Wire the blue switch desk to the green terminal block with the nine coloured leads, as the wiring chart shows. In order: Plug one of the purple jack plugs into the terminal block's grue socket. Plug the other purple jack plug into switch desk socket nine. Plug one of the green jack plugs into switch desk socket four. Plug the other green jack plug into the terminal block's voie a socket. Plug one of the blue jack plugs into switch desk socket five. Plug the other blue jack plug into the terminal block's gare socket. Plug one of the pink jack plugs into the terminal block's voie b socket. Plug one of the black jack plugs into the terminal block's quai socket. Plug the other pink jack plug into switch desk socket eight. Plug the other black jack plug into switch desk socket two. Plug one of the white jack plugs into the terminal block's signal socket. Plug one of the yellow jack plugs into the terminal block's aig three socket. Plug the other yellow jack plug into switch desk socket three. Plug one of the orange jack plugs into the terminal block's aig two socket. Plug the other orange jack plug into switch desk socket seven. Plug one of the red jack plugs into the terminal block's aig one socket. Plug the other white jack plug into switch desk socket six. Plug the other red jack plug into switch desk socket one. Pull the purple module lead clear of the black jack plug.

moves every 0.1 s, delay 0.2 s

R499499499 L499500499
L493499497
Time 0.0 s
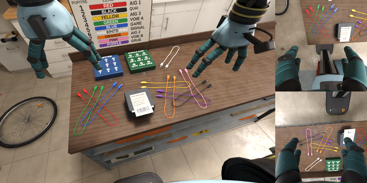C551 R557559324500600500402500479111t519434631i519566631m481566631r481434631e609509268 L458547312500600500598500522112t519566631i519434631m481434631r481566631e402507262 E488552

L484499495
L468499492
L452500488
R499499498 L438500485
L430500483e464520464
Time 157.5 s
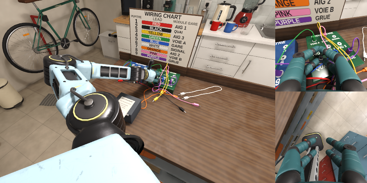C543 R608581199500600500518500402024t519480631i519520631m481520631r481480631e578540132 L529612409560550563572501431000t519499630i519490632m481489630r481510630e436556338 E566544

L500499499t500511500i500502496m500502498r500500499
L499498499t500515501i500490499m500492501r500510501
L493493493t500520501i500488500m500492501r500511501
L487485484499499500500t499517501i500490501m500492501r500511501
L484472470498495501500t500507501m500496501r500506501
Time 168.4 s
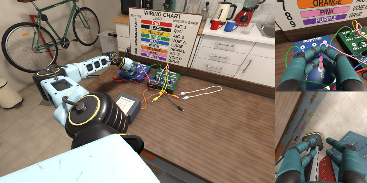C543 R608581199500600500518500402024t519480631i519520631m481520631r481480631e577540130 L495609430556557560573500431000t519503631i519492631m481489630r481511630e430564330 E566544

L490502490
L493503491
L496504494
L497506498
L498505499
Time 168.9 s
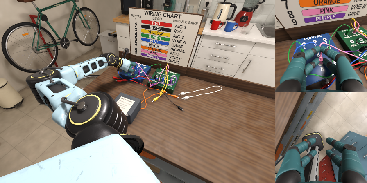C543 R608581199500600500518500402024t519480631i519520631m481520631r481480631e577540130 L493609427556557560573500431000t519503631i519492631m481489630r481510630e427564327 E566544

hold
hold
hold
hold
Lt500476484
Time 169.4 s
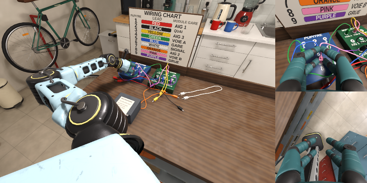C543 R608581199500600500519500402024t519480631i519520631m481520631r481480631e577540131 L492610427556557560573500431000t519502631i519492631m481489630r481511630e427564327 E566544

hold
L499504499e501506499
L498507499e501506499
L498510499
L499511500
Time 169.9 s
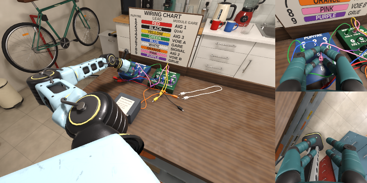C543 R608581199500600500518500402024t519480631i519520631m481520631r481480631e577540131 L492610427556557560573500431000t519502630i519492631m481489630r481511630e427565327 E566544

L500512501
L501512502
L502510503
L502511502
hold
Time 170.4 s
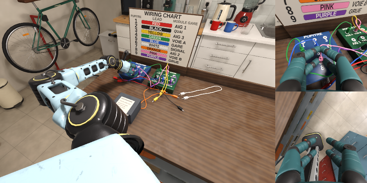C543 R608581199500600500518500402024t519480631i519520631m481520631r481480631e577540131 L492612427557557560573500431000t519502630i519493631m481489630r481510630e428566327 E566544

hold
hold
L500505501t500478485i500535475m500533478r500468478
L499501499t500489493i500522486m500522488r500479488
L499499499t500507499i500501497m500503498r500498498
L499498498t500516501i500488500m500492501r500509501
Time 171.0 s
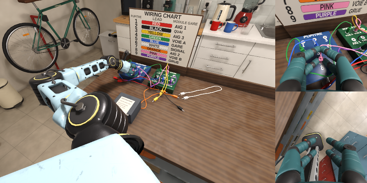C543 R608581199500600500518500402024t519480631i519520631m481520631r481480631e578540131 L493612427556557560573500431000t519502630i519492631m481489630r481510630e428566328 E566544

L494493492t500518501i500487501m500491501r500510501
L489484484t500514501m500491501r500510501
L486471471499498501500t500505500m500495500r500505500
L490462459497494502500m500499500r500501500e476475468
L509464451493488505500t500498500e482466477
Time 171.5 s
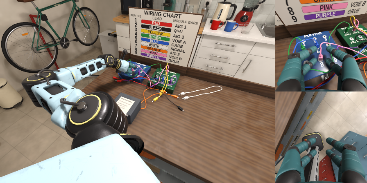C543 R608581199500600500519500402024t519480631i519520631m481520631r481480631e577540130 L491610424556558559573500431022t519521631i519482631m481481631r481519631e425565324 E566544

L530471449489481507500e494469495
L546481452486475509500t500499500e510480519
L553487457484470509500e526489541
L554491461483466508500e541494556
L553494463481464507500
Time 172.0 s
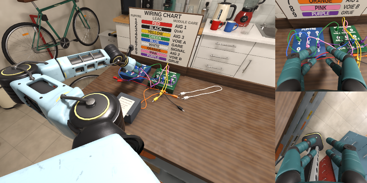C543 R608580199500600500518500402024t519480631i519520631m481520631r481480631e577540131 L498597404536571560586499450024t519520631i519480631m481480631r481521631e420554319 E566544

L551496463479464505500
L550498462478464504500
L550501461477464502500
L549503461477464499500
L550505460477465496500
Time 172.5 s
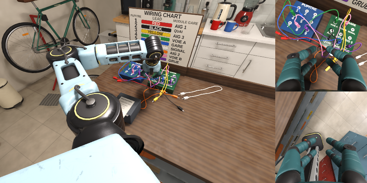C543 R608581199500600500518500402024t519480631i519520631m481520631r481480631e577540130 L519597388502589546600498499024t519520631i519480631m481480631r481520631e441551341 E566544

L549508458478466494500
L550514457480468493500
L549520457482470492500
L543528462486474491500
L535534469489480492500
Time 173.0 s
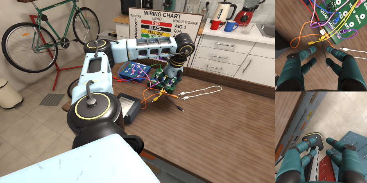C543 R607581199500600500518500402024t519480631i519520631m481520631r481480631e577540130 L540601370493599514588500548024t519520631i519480631m481480631r481520631e466550352 E566544

L523535479493487494500
L513531487
L505521494
L501512498
hold
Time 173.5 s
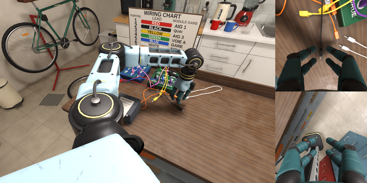C543 R607581199500600500518500402024t519480631i519520631m481520631r481480631e577540130 L552614360499600500574501567024t519520631i519480631m481480631r481520631e476553354 E566544

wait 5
L499500500
hold
hold
L498507500500501500500
L498514500500502500500
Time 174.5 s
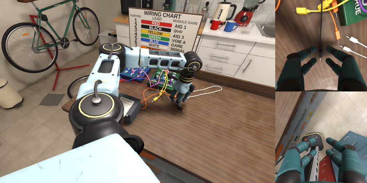C543 R607581199500600500518500402024t519480631i519520631m481520631r481480631e577540130 L552616360500600500574500567024t519520631i519480631m481480631r481520631e476554354 E566544

L498519500500503500500
L499519499e501501500
L498517499e501501500
L499514499t500496500i500505500m500505500r500495500e501501500
L499510499e502502500
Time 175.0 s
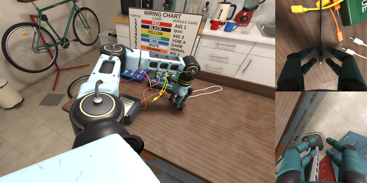C543 R607581199500600500518500402024t519480631i519520631m481520631r481480631e577540130 L552622360499600500576501565024t519520631i519480631m481480631r481520631e477555354 E566544

L499506500t500496500i500506500m500505500r500495500e501501500
Lt500496500i500506500m500505500r500495500e501500500
Lt500496500i500505500m500505500r500495500
L500501500t500496500i500506500m500505500r500495500
Lt500496500i500506500m500505500r500498500
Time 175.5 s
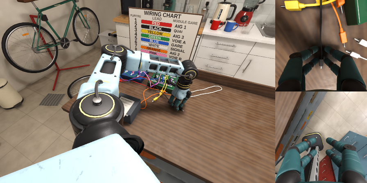C543 R607581199500600500518500402024t519480631i519520631m481520631r481480631e577540130 L552626360500600500576500565013t519515631i519486631m481485631r481515631e477555354 E566544

L500502500t500496500i500506500m500501500r500500499
Lt500495500i500506499r500500499
L500503500t500495500i500506499
L500504500t500495500i500506500
Lt500498499i500503499m500503499
